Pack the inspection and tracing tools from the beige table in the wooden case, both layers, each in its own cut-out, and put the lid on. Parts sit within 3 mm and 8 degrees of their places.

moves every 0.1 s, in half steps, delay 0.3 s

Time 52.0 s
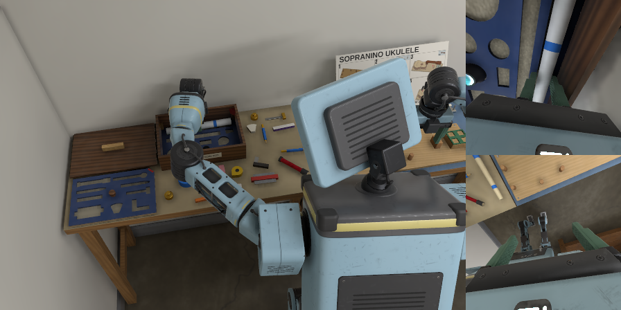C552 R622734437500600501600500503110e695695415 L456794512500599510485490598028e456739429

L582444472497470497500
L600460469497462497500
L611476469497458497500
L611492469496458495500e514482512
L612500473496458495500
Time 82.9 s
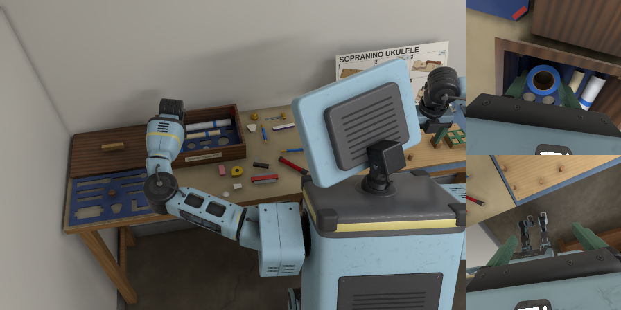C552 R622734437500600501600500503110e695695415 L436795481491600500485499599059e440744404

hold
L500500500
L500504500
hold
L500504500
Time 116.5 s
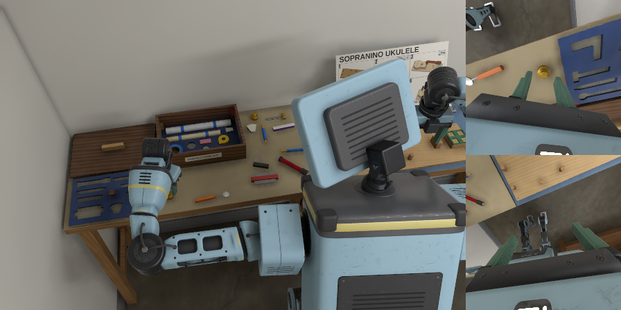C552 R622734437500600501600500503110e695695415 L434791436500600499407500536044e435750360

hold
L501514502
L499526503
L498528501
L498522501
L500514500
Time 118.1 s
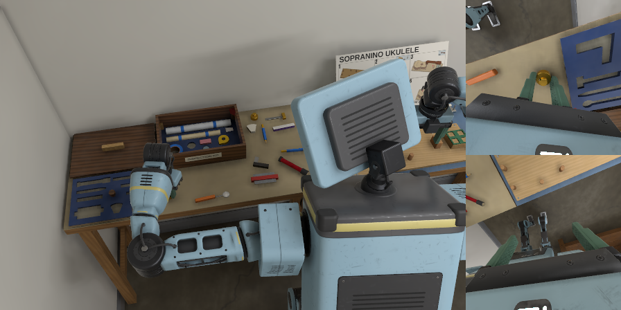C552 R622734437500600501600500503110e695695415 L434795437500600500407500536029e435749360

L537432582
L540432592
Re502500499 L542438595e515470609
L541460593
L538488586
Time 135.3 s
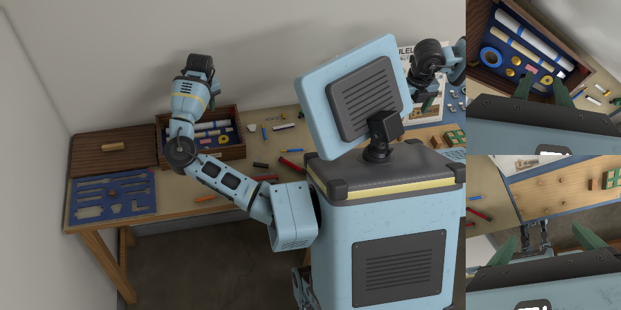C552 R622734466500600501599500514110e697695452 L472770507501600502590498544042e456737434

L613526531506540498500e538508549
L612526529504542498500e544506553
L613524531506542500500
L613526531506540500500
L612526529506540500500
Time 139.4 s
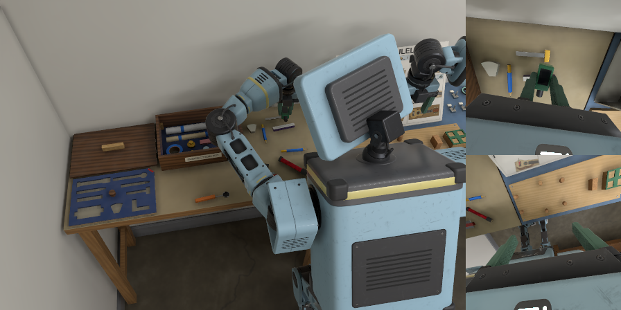C552 R622734466499600501599501514110e697695452 L535784515501600507599498514027e479739459

L426476453495432504500e453482455
L427476455498432505500e454486452
L425478455498432505500e455490449
L425478455500432504500e459490450
L426478453500432506500e462482444
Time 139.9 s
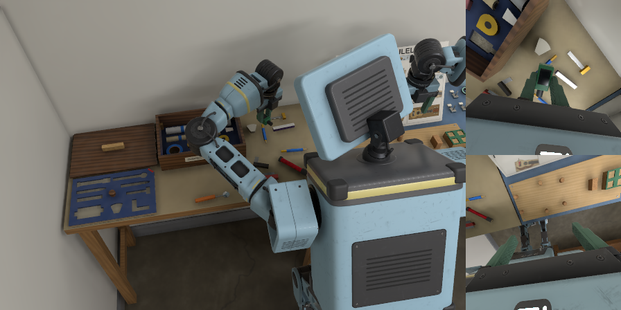C552 R622734466499600501599500514110e697695452 L514777502495600502569503572027e465735446

L426476453501432508500e465476441
L427482455501432508500e468486444
L431498459501438508500
L443532467500452506500
L458562478502470504500
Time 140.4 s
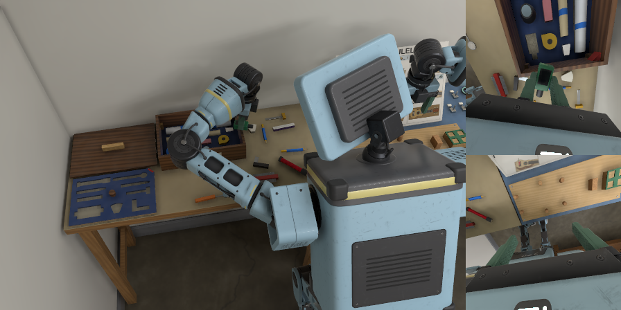C552 R622734466499600501599501514110e697695452 L494771489489599497511504599027e454731430

L473578487502486504500
L485576495
L493558499
L496536500
L497520499
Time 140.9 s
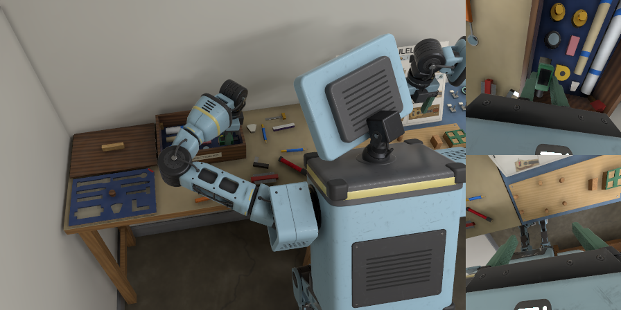C552 R622734466499600501599500514110e697695452 L483787484486599495485503599027e449739422

L499512498
L500506500
hold
hold
hold
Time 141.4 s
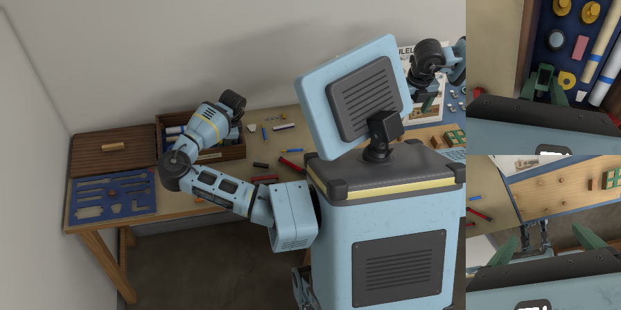C552 R622734466499600501599500514110e697695452 L482793483486599495485503599027e448741421

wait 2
L498502501
L498504501
L498508501
L500510500
L500510500e497498499
L500506500e497496499
L500504500e498498501
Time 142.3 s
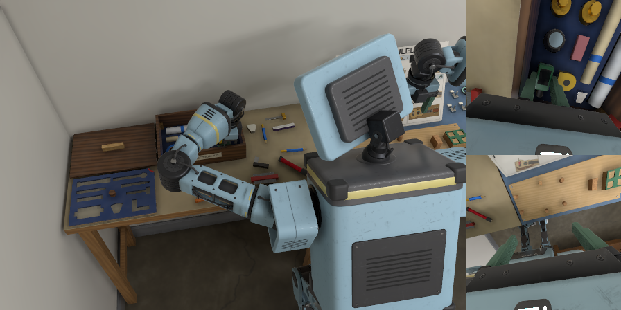C552 R622734466499600501599500514110e697695452 L482795484486599495485503599027e448742421

hold
hold
L500500500499500498510
hold
hold
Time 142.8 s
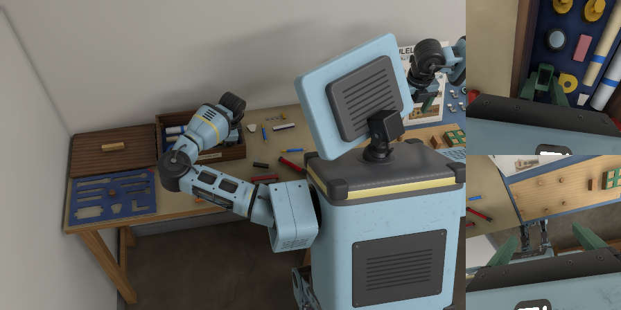C552 R622734466500600501599500514110e697695452 L482796484486599495485503599027e448741421

hold
hold
L501500497500500500493
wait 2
L500500500
hold
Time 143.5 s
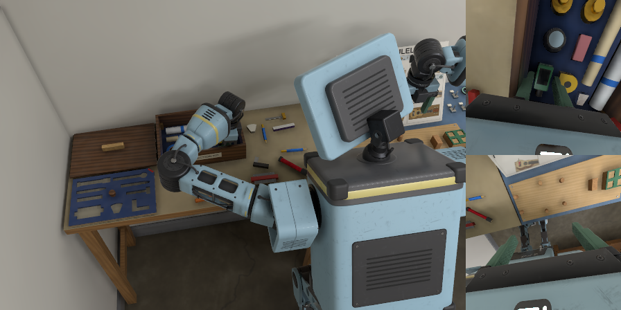C552 R622734466499600501599500514110e697695452 L482796484487599495485503599031e448741421

hold
L501490502
L503478501
L507454501
L507434501
L497426497
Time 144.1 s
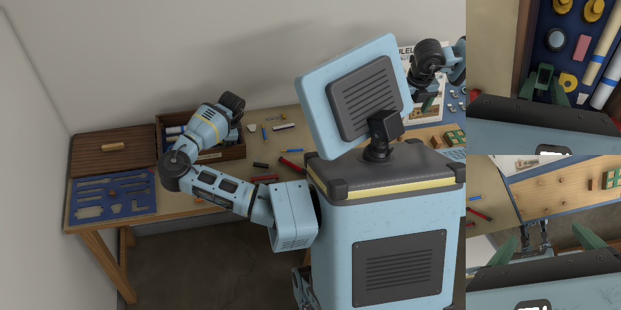C552 R622734466499600501599500514110e697695452 L482793484487599495485503599030e448741421

L480430489500500500506
L449450476
L421472461501500497500
L400490453502500495500
L392498450500500496500
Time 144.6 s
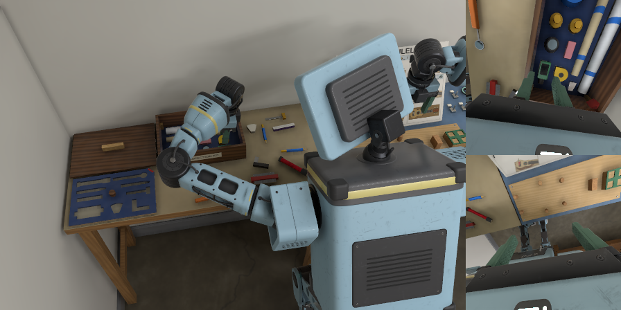C552 R622734466499600501599501514110e697695452 L478776481487599495485503599036e448737418

L390500449500500496500
L390500449
L390500449501500497500
L390500450500500496500
L390502450501500497500
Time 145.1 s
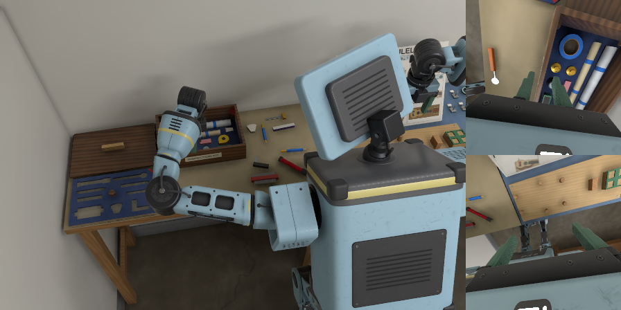C552 R622734466499600501599501514110e697695452 L449775467491600496485502599036e443742396

L390502450503500497500
L390504450
L390508450501500497500
L391514452501500497500
L391522452501498497500
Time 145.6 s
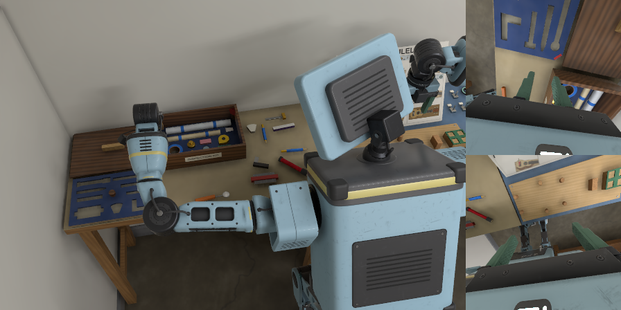C552 R622734466499600501599501514110e697695452 L418775453495600498485501599036e442745384

L399530455501500497500
L413538463501500497500
L438542476
L465542489501500502500
L485534495
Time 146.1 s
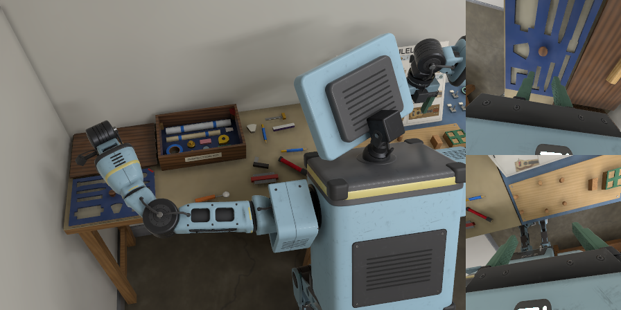C552 R622734466499600501599500514110e697695452 L390782439499600499485501599036e442745386

L496520500
L499510503500500500500
hold
hold
hold
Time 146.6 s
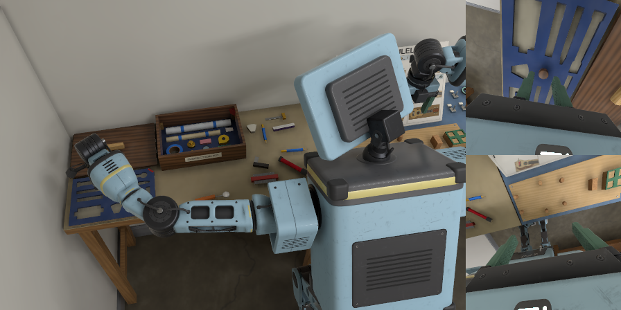C552 R622734466499600501599500514110e697695452 L385789437499600499485501599036e442746386

hold
L500514500
L500528500
L500530500
L501526502
L500518500
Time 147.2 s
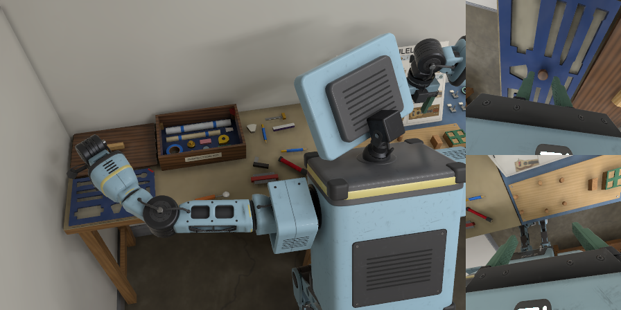C552 R622734466499600501599500514110e697695452 L385792437499600499485501599036e442746386

L500510500500500500477
hold
hold
hold
hold
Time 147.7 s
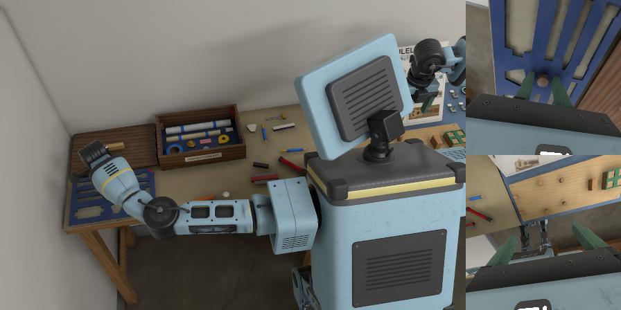C552 R622734466499600501599500514110e697695452 L385797437499600499485501599022e442747385

L500490500
L500478500
L503458501
L506438504
L516418513
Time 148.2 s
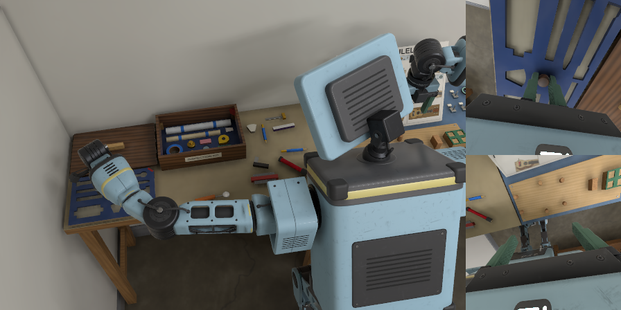C552 R622734466500600501599500514110e697695452 L385794437499600499485501599021e442747386

L526408520
L542414532
L557426543
L564446549
L564466549
